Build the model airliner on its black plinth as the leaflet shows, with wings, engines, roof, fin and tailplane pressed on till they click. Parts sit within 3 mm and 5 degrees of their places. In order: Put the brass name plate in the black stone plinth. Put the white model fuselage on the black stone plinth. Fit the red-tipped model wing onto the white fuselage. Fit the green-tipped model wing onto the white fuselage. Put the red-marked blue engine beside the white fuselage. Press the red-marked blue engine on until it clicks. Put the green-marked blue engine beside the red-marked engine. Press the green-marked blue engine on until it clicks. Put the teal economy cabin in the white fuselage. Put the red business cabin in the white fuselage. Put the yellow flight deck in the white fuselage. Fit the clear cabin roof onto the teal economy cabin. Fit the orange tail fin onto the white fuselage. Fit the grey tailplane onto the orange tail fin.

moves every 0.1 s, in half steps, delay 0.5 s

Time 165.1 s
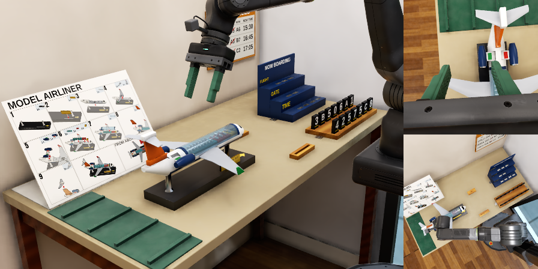C521 R491583522471589465423500564060e597505560

done
